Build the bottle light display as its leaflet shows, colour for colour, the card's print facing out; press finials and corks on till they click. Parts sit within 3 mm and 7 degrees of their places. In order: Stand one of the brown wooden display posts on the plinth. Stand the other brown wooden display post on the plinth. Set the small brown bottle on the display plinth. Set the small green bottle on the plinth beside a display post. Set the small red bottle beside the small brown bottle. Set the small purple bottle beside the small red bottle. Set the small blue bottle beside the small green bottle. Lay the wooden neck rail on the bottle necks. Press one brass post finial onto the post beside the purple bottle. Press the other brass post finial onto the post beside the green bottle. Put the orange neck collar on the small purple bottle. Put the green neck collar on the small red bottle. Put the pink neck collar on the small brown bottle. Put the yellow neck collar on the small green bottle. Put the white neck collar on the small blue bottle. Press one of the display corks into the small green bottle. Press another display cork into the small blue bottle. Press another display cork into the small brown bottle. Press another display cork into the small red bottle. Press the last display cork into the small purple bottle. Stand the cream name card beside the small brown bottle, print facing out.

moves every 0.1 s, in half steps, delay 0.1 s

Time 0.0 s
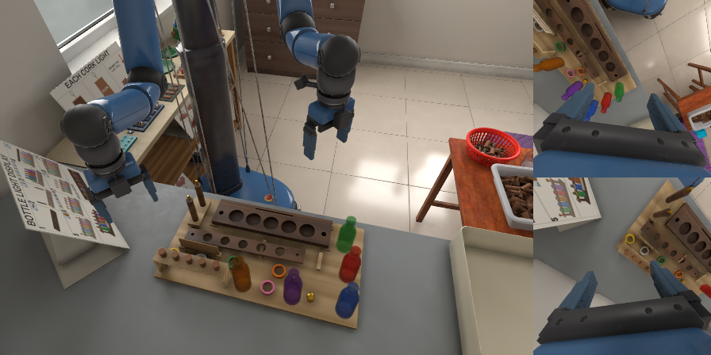C547 R422646363500600500583500556094e421612439 L534635399500600500583500556094e521597475

hold
B501502497
B504506489
B508511479
B512517469
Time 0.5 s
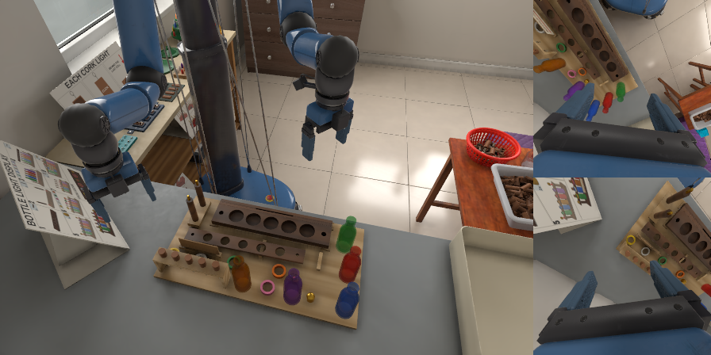C547 R419646365500600500585500553094e422612440 L533635396500600500585500553094e522597472

B515522459
B519527449
B522530442
B525534435
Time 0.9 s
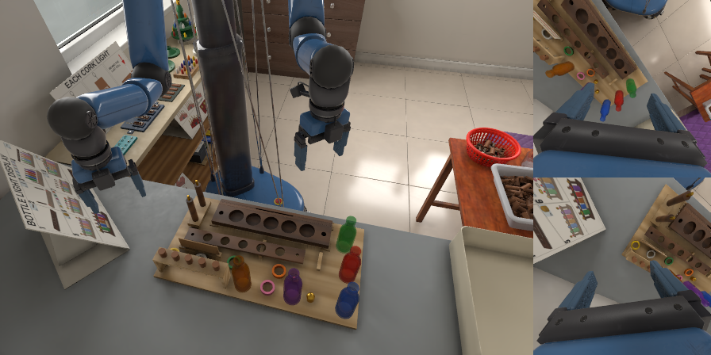C547 R411646371500600500592500540094e424612445 L528635385500600500592500540094e528597462

B527536430
B528538426
B529539423
B530540422
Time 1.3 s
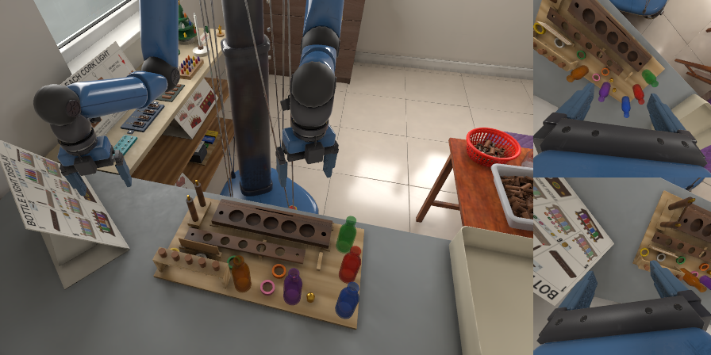C547 R399646383500600500598500519094e429612452 L516635370500600500598500519094e534597445

R500500500 L500500500 B530540423
B529539424
B528537427
B526534433
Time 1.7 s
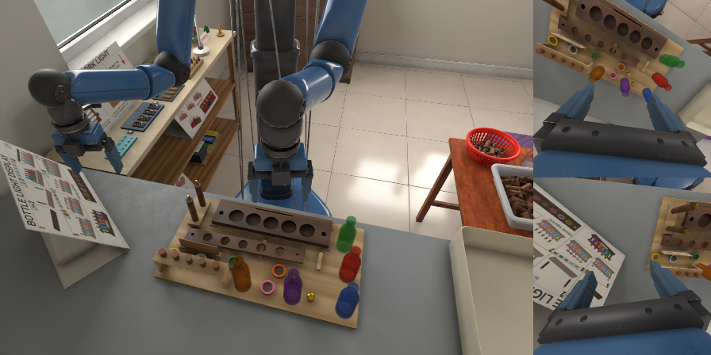C547 R391646397500600500600500495094e436612458 L502635358500600500600500495094e536597427

B523532439
B520528447
B517523455
B513518464
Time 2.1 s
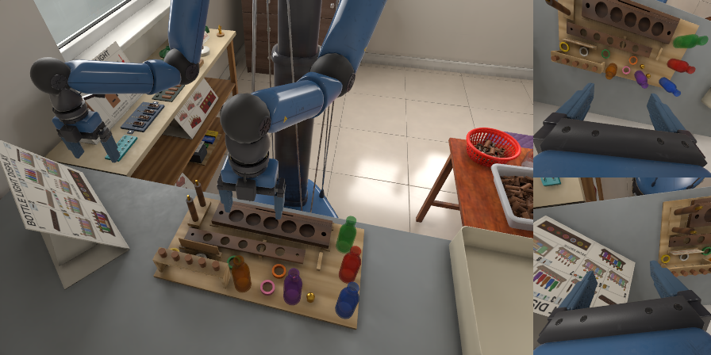C547 R387646408500600500598500479094e441612461 L489635351500600500598500479094e535597413

B509514474
B505509485
hold
hold
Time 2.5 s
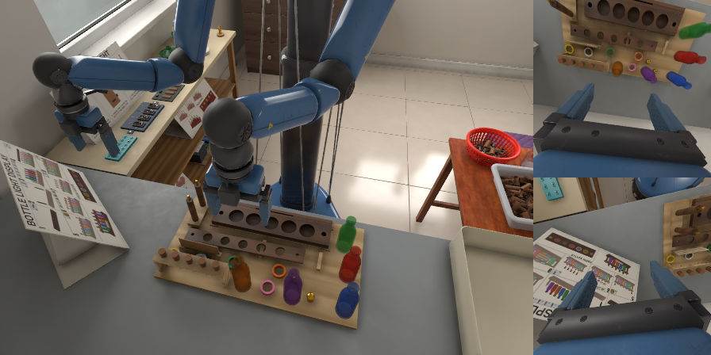C547 R386646412500600500596500473094e443612462 L485635349500600500596500473094e534597409

hold
hold
hold
hold
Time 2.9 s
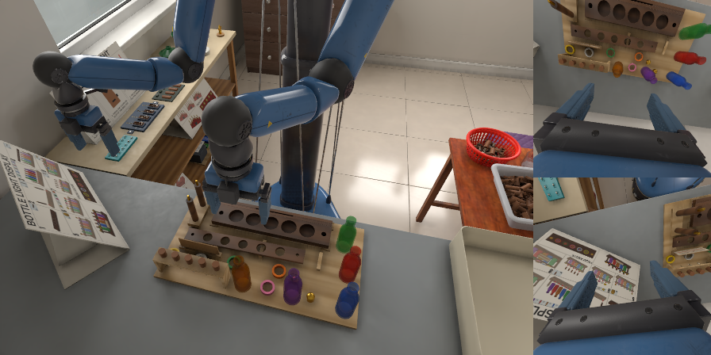C547 R385646413500600500596500474094e443612462 L485635350500600500596500474094e534597409

R502502499 L502502499
R500512500e500512500 L500512500e500512500
R501528502e500530500 L501528502e500530500
R501542502e500542500 L499542503e500542500
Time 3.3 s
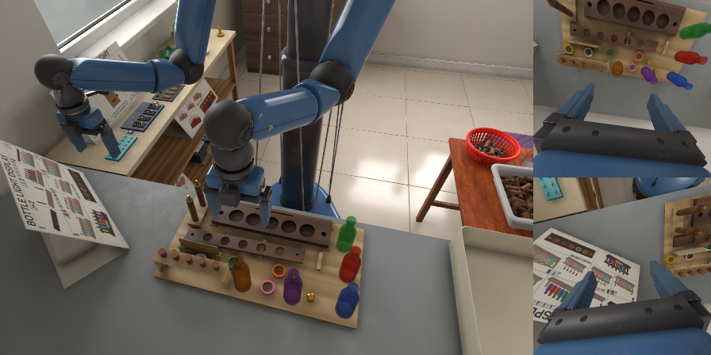C547 R386649412500600500596500474094e443616462 L485638350500600500596500474094e534600409

R500550500e501544502 L500548500e501544502
R499550498e501542502 L499550498e501542502
R500542500e500540500 L500544500e500540500
R500536500e500540500 L501536502e500540500
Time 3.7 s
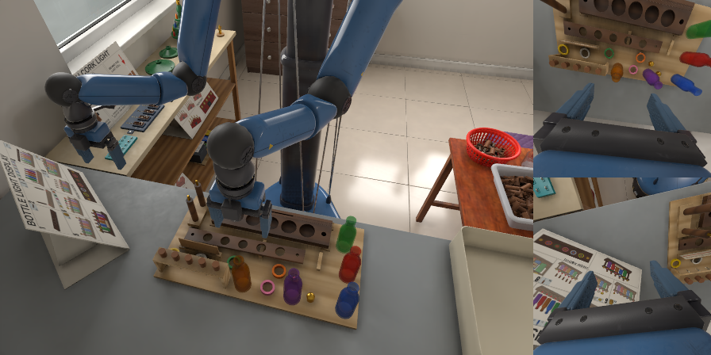C547 R386660412500600500596500474094e443625462 L485649350500600500596500474094e535609410

R501526502e496540497 L501526502e499538498
R501512502e496524497 L501512502e499524498
hold
hold
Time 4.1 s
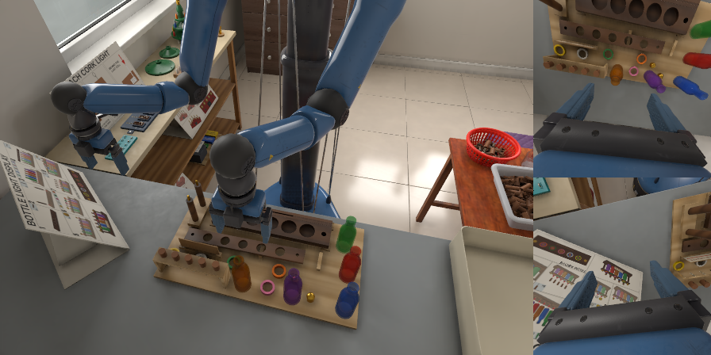C547 R385663412500600500596500474094e443630462 L485652350500600500596500474094e534615409

hold
hold
R514504497500500500460 L516504496498500501460
R533508494498500501460 L537508492498500501460
R556514491496500502460 L566512488496500502460
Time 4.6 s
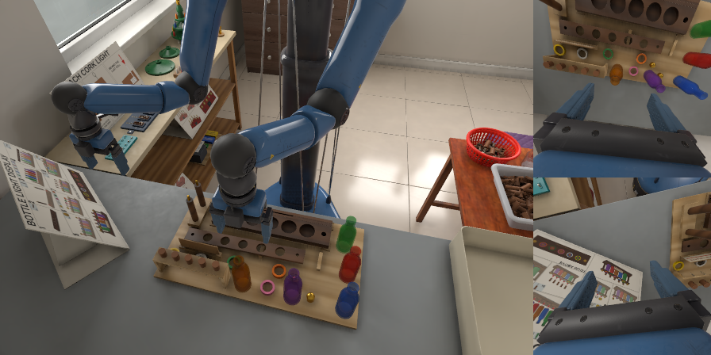C547 R388664412500600500596500474094e445631463 L488653349500600499596500474094e537616410

R577518487494500501460 L587514486494500501500
R589520485490500503465 L601514486494500501469
R593520483488500504500 L604512487492500502500
R593520483489500501500 L604508487490500503500
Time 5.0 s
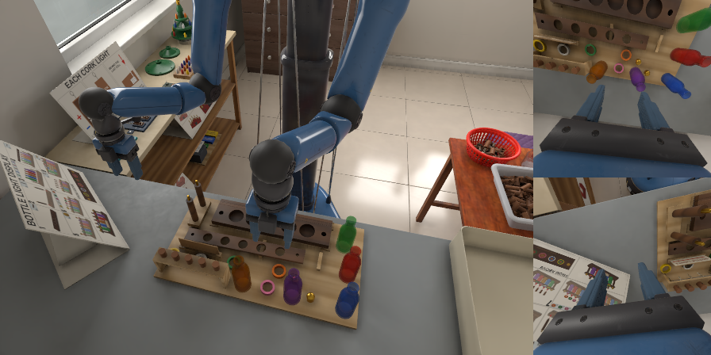C547 R405668409498600494596501474042e457635471 L507656346498600495596500473051e549624415

R593520483493500499500 L604506487489500501500
R593520483496500500500 L604504488491500500500
R592520481496500500500 L603502489491500500500
R582518484496498500500 L603500489492500502500
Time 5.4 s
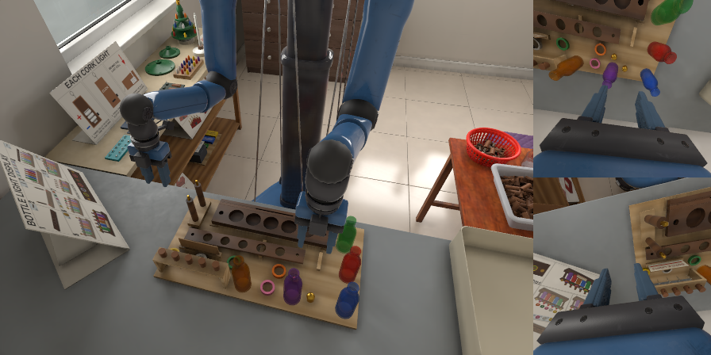C547 R425673405497599489596501473042e466636479 L530657343496599488596500473050e560629421

R570516488 L605498490494500501500
R552512491497500499500 L606498492494498501500
R533508494 L604500491
R518506495 L604500491497500499500
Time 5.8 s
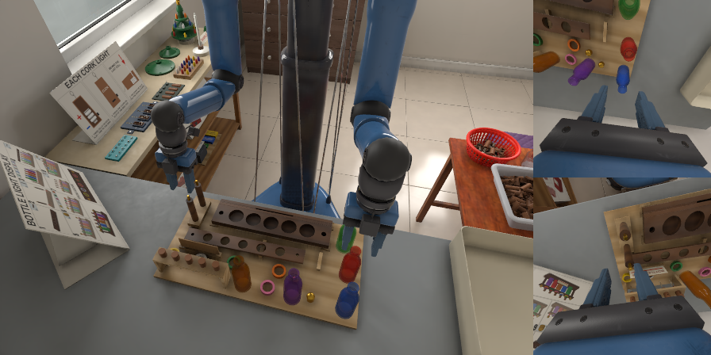C547 R439676402496599487597500474042e468637483 L553657341495598483597501474050e568631424

R510504497 L604500491497500499500
R504502500 L604500491
L605500493
L598500494497500499500
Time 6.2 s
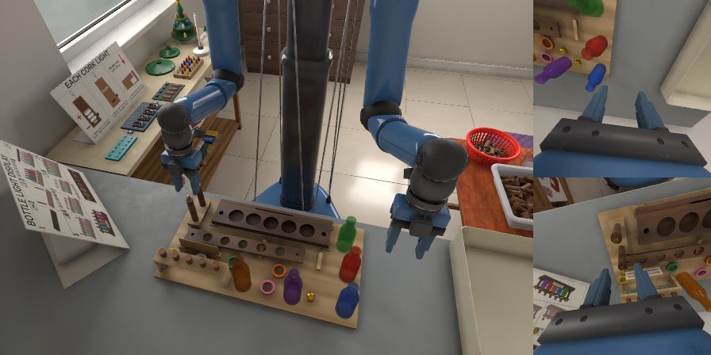C547 R441677402497599487597500474042e468637483 L576657339494598481596500474050e575631423

L587500493
R500500500 L564500494
L543500496
L524500499
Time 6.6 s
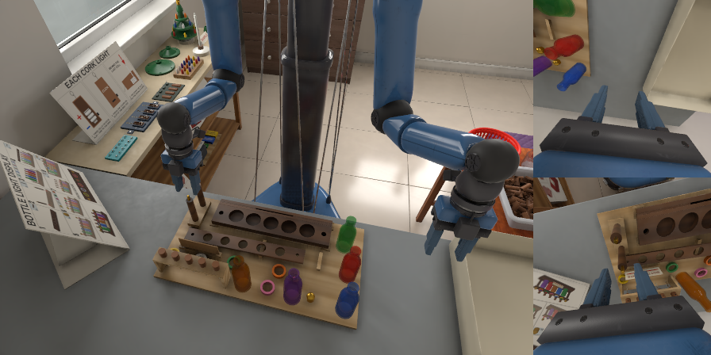C547 R441677402497599487597500474042e468637483 L593657338494598480596500474050e580630422

L513500500
hold
L502498499
hold
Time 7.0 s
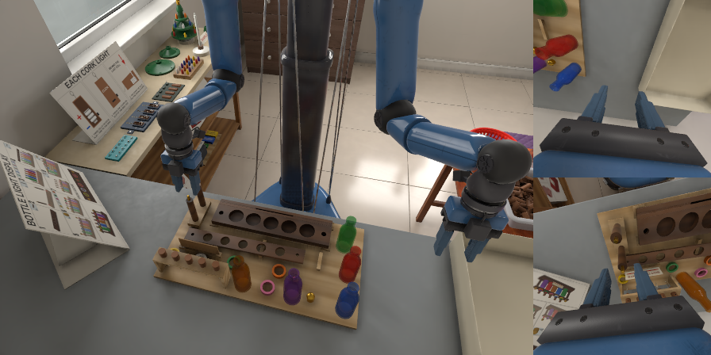C547 R441677402497599487597500474042e468637483 L596657338495598480596500474050e581629421

L500500500
R500502500
R499520498
R497542495498500501500
R497558490
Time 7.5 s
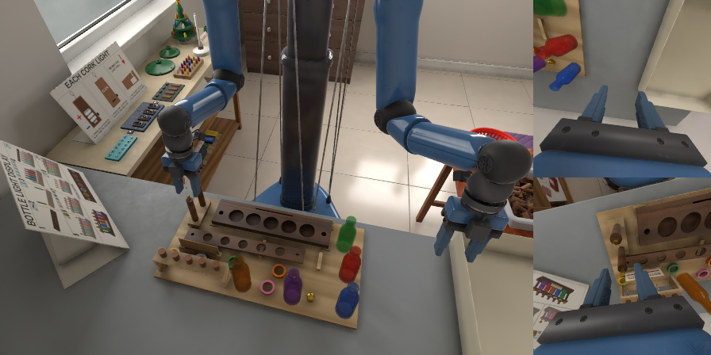C547 R441681401496599487597500474042e468637484 L596657338495598480596500474050e581629421

R497564490
R498552492
R498536496500500500460
R499522498500500500460
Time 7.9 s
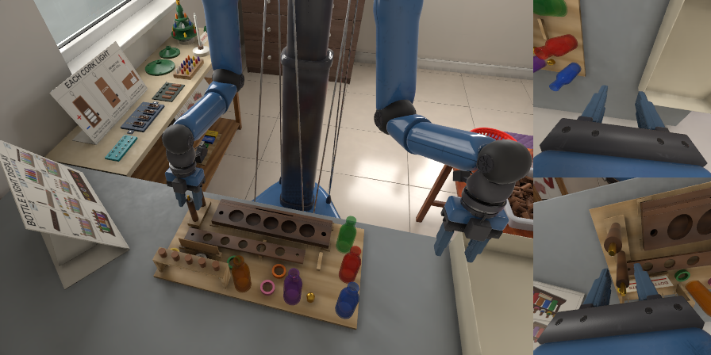C547 R440693399496599487597500474042e468637483 L596657338495598480596500474050e581629421

R499512498500500500460
R500504500
hold
R500500500500500500469
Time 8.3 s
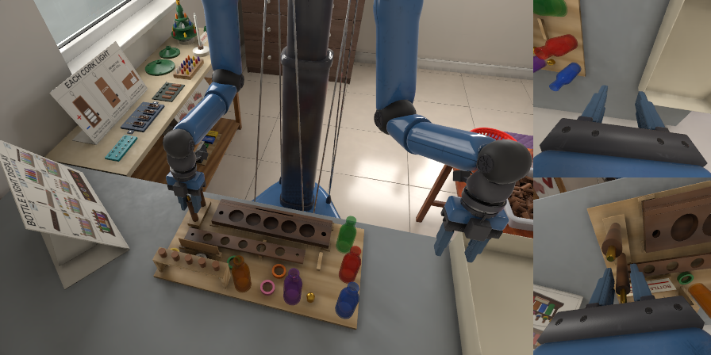C547 R440695399496599487597500474020e468637483 L596657338495598480596500474050e581629421

R500500500
hold
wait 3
R500478500
R503456501
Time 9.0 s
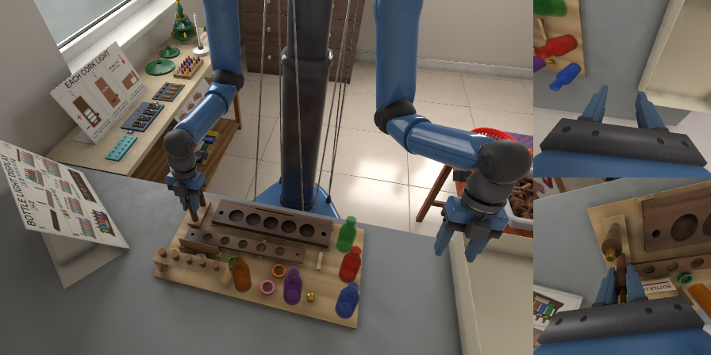C547 R440693399496599487597500474019e468637483 L596657338495598480596500474050e581630421

R514444497
R531442495
R556444491
R581450487
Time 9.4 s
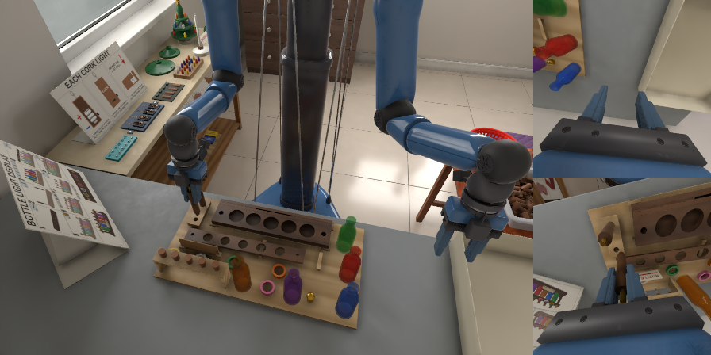C547 R447681398496599487597500474019e468637483 L596657338495598480596500474050e581629421

R595464484
R603480482
R606496483
R606506483
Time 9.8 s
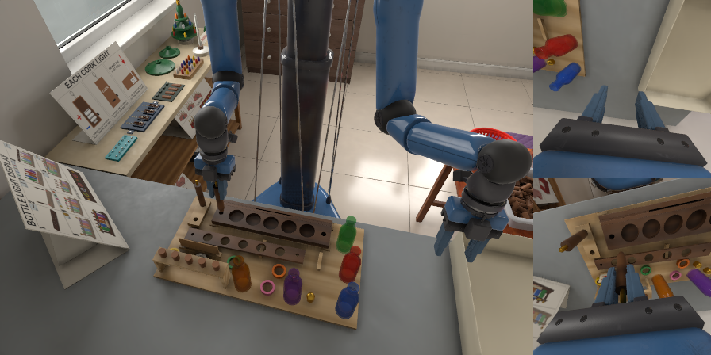C547 R469676394496599487597501474019e468636480 L596657338495598480597500474050e581629421

R606512483
R607514480
R607516480
R605518481
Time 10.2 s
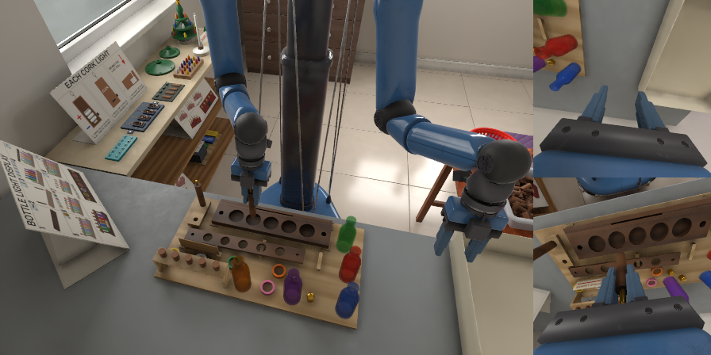C547 R493678391496599487597501474019e472636473 L596657338495598480596500474050e581629421

R605518481
R606518483
R606520483
R605520481
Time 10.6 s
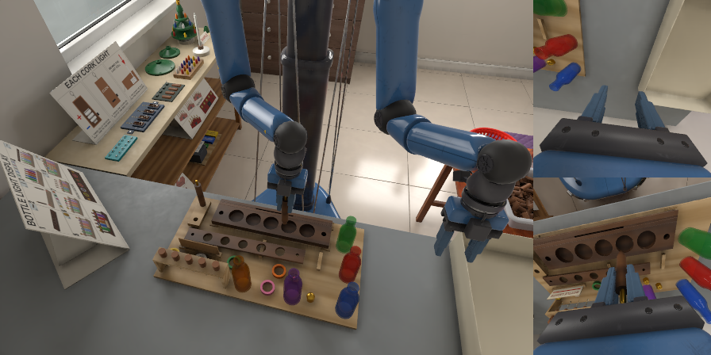C547 R516683387496599487597501474019e480634464 L596657338495598480596500474050e581629421

R599518482
R589516485
R568512487
R545510490
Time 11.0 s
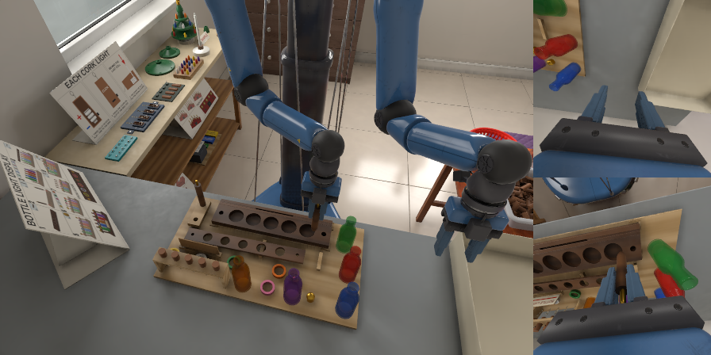C547 R535686383496599487597501474019e489629455 L596657338495598480596500474050e581629421

R525506496
R512504498
R506502499
hold
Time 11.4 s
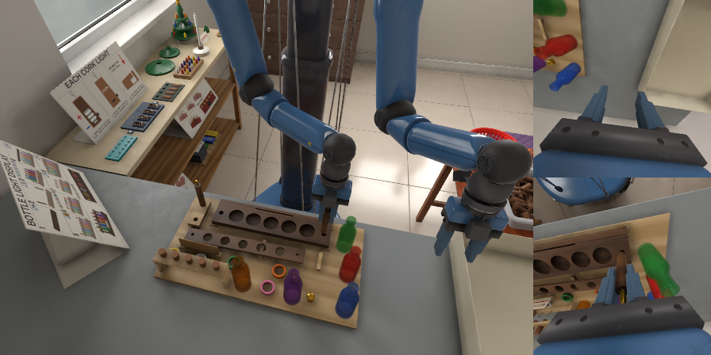C547 R539687383496599487597500474019e492628454 L596657338495598480596500474050e581629421

hold
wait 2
R499504498
R499508498
R499512498
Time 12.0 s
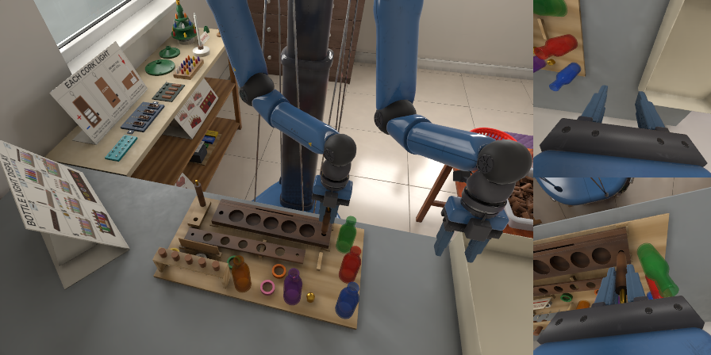C547 R539688382496599487597500474019e492628453 L596657338495598480596500474050e581629421

R500516500
R500518500
R500518500
R500510500
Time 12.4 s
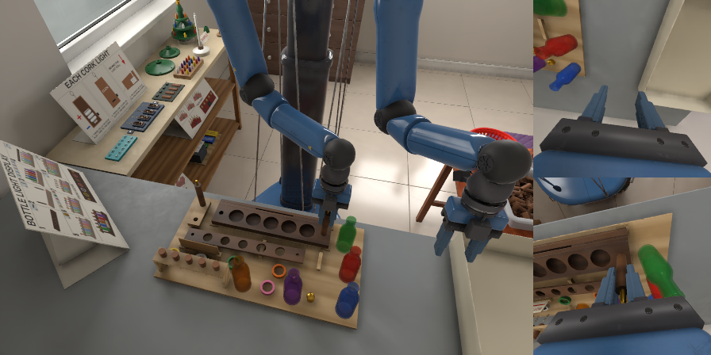C547 R539692382496599487597500474019e492628453 L596657338495598480596500474050e581629421

hold
hold
R498500501500500500510
R500500500500500500508
R500500500
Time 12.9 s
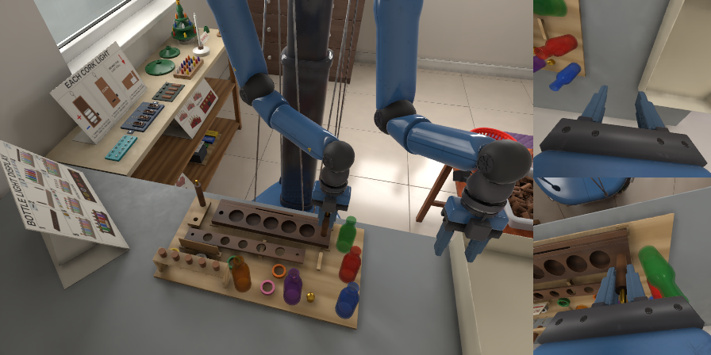C547 R539693382496599487597500474019e492628453 L596657338495598480596500474050e581629421

hold
hold
hold
hold
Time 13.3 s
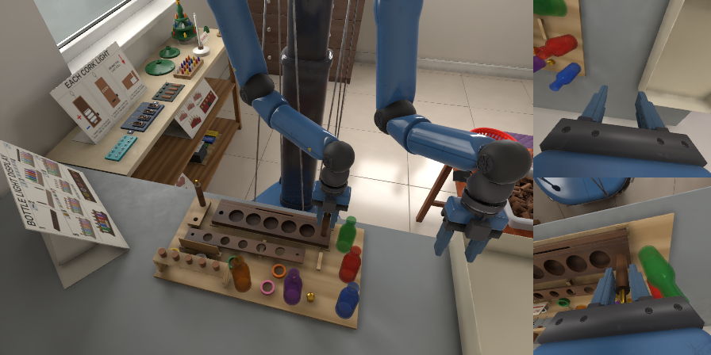C547 R539693382496599487597500474027e492628453 L596657338495598480596500474050e581629421

hold
R500482504
R501460506
R502436508
R501418511500500500515
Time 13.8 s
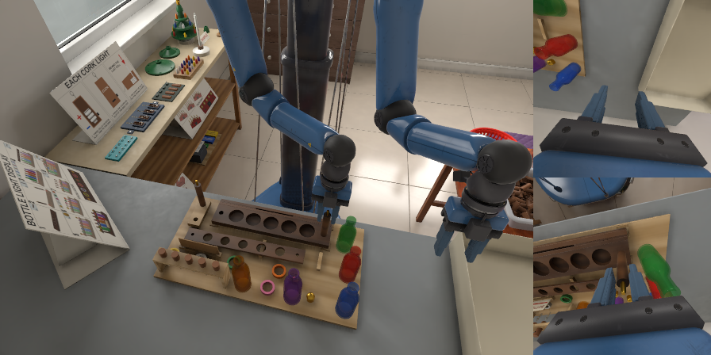C547 R539684383497599487597500474027e491628454 L596657338495598480596500474050e581629421

R490416514
R471422517
R448436522
R428452526
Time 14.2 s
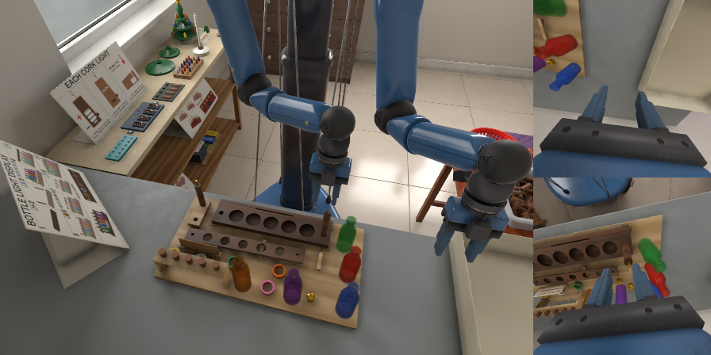C547 R533667387497599486597499474042e488630457 L596657338495598480596500474050e581629421

R410470531498500501500
R400484534
R396496534
R396504534
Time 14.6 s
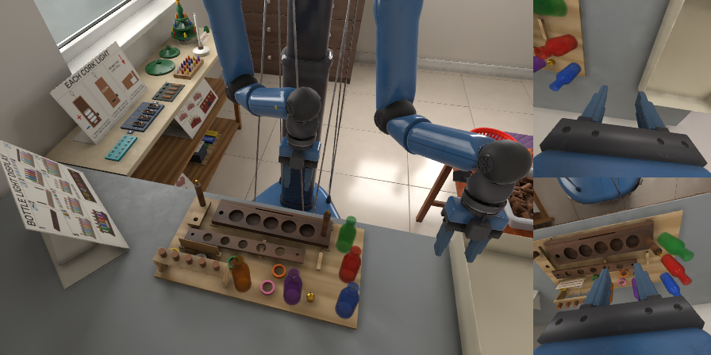C547 R512663394497599485597499474042e477635468 L596657338495598480596500474050e581629421

R396510534
R396512534
R396518534
R396522534
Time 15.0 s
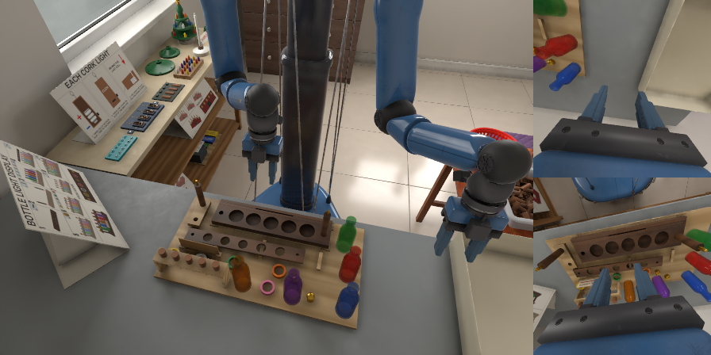C547 R489666402497599485597499474042e469637481 L596657338495598480596500474050e581629421

R396524534
R398524533
R398524533501500502500
R399526535
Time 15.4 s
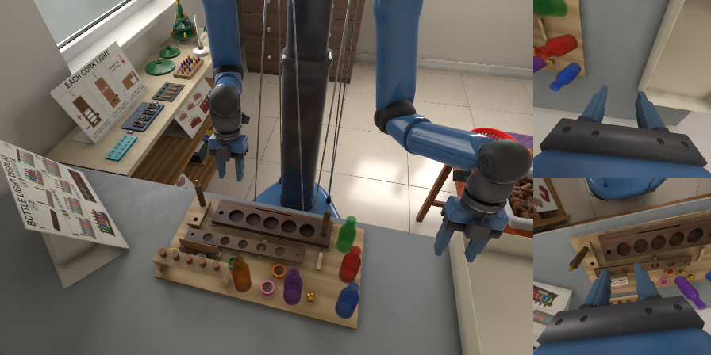C547 R467671409497599486597499474042e468636494 L596657338495598480596500474050e581629421

R404524532
R413522527
R435518523
R456514516
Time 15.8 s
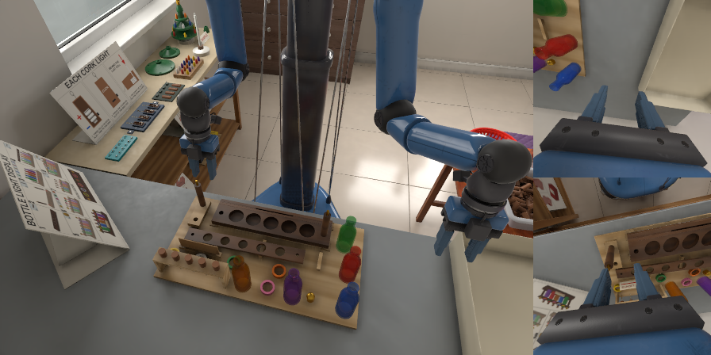C547 R449675415497599486597499474042e472635498 L596657338495598480596500474050e581629421

R473510509
R484506504501502502500
hold
hold
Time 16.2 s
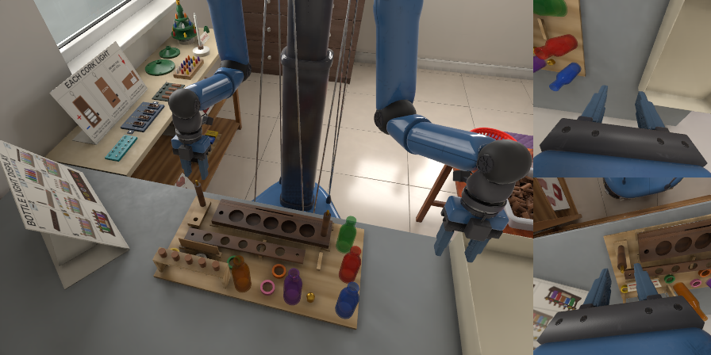C547 R445677416497599486596500474042e473635498 L596657338495598480596500474050e581629421

hold
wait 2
R498520496
R496544493
R496560493
